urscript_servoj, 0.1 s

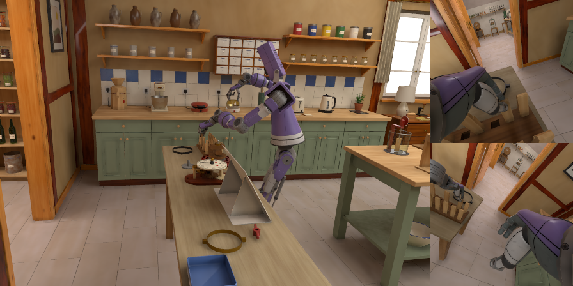R joints 110 97 -81 116 94 -70 5, 372 -400 373, 0 0 -100, 97 26 0, 56, tips 15 11 125, 24 82 125, 6 82 125, -10 40 66. L joints 57 1 -57 73 1 -74 88, 576 -71 123, 20 -29 -94, -90 -43 -6, 0, tips 15 -37 125, 16 -58 126, 6 -43 74, -10 -40 66. Torso joints 525. Base. Camera 100 2430 779, 14 -95 -27, -99 -16 5
servoj([1.9118, 1.6970, -1.4064, 2.0236, 1.6404, -1.2178, 0.0803]) # right
rq_move(106) # right
set_thumb([0.015, 0.011, 0.125]) # right
set_index([0.024, 0.082, 0.125]) # right
set_middle([0.006, 0.082, 0.125]) # right
set_ring([-0.010, 0.040, 0.066]) # right
servoj([0.9900, 0.0194, -0.9973, 1.2683, 0.0171, -1.2894, 1.5309]) # left
rq_move(255) # left
set_thumb([0.015, -0.037, 0.125]) # left
set_index([0.016, -0.058, 0.126]) # left
set_middle([0.006, -0.043, 0.074]) # left
set_ring([-0.010, -0.040, 0.066]) # left
set_torso([0.525])
set_base([0.000, 0.000, 0.0000])

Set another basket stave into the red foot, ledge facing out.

rq_move(105) # right
set_thumb([0.015, 0.011, 0.124]) # right
set_ring([-0.010, 0.041, 0.066]) # right
set_thumb([0.016, -0.049, 0.121]) # left
set_index([0.018, -0.048, 0.121]) # left
set_middle([0.006, -0.043, 0.071]) # left
set_ring([-0.010, -0.040, 0.063]) # left
set_base([0.000, 0.000, 0.0004])
